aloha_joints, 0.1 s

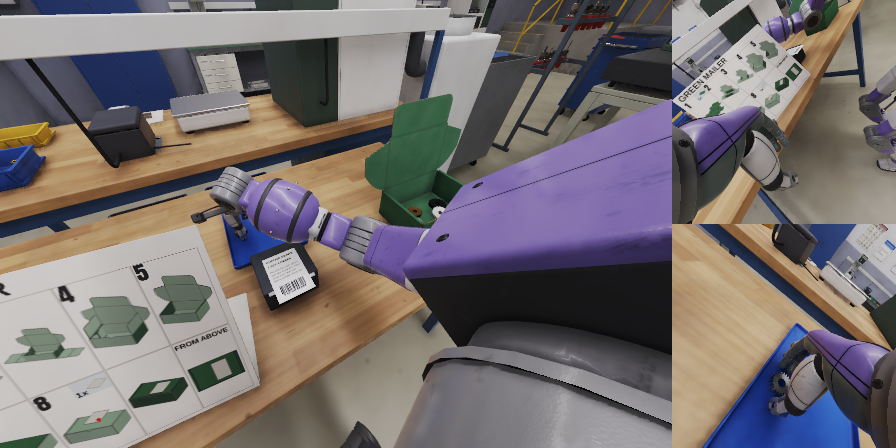R joints 68 25 -30 82 16 -77 39, 643 -223 19, -1 0 -100, 97 -26 -1, 48, tips 15 15 124, 23 79 125, 6 78 125, -10 40 66. L joints 75 127 -76 130 140 -41 -81, 249 372 134, 0 0 -100, -57 82 0, 42, tips 15 -18 124, 21 -75 125, 4 -75 126, -13 -76 122. Torso joints 402. Base. Head -50 45. Camera 148 -62 484, 45 -54 -71, -77 -64 0
[1.312, 2.214, -1.324, 2.276, 2.452, -0.718, -1.408, 0.44, 0.015, -0.018, 0.124, 0.021, -0.075, 0.125, 0.004, -0.075, 0.126, -0.013, -0.076, 0.122, 1.186, 0.435, -0.530, 1.430, 0.280, -1.350, 0.672, 0.50, 0.015, 0.015, 0.124, 0.023, 0.079, 0.125, 0.006, 0.078, 0.125, -0.010, 0.040, 0.066, 0.402, 0.000, 0.000, 0.000, -0.873, 0.786]

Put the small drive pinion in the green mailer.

[1.309, 2.211, -1.321, 2.275, 2.451, -0.717, -1.405, 0.44, 0.015, -0.019, 0.124, 0.021, -0.075, 0.125, 0.004, -0.074, 0.126, -0.013, -0.075, 0.122, 1.180, 0.430, -0.532, 1.416, 0.275, -1.331, 0.673, 0.50, 0.015, 0.015, 0.124, 0.023, 0.078, 0.125, 0.006, 0.078, 0.125, -0.010, 0.040, 0.067, 0.402, 0.000, 0.000, 0.000, -0.871, 0.786]
